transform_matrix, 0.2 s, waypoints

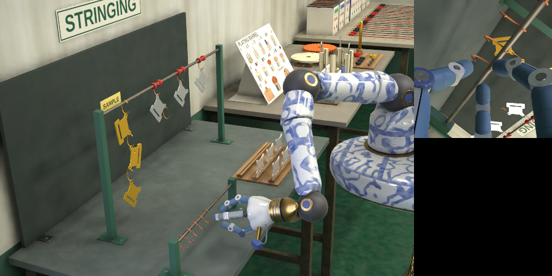R 412 465 84, 95 -1 -32, 32 4 94, 26, tips 0 -21 147, 18 10 147, -19 11 147. Base. Camera -136 1674 855, 40 -83 -38, -91 -42 -4
matrix: -0.002 0.324 0.946 0.412 0.999 0.043 -0.012 0.465 -0.045 0.945 -0.324 0.084; gripper: 0.026; thumb: 0.000 -0.021 0.147; index: 0.018 0.010 0.147; middle: -0.019 0.011 0.147
base: 0.000 0.000 0.000

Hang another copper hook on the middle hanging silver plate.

matrix: -0.002 0.312 0.950 0.422 1.000 0.010 -0.001 0.471 -0.010 0.950 -0.312 0.066; gripper: 0.027
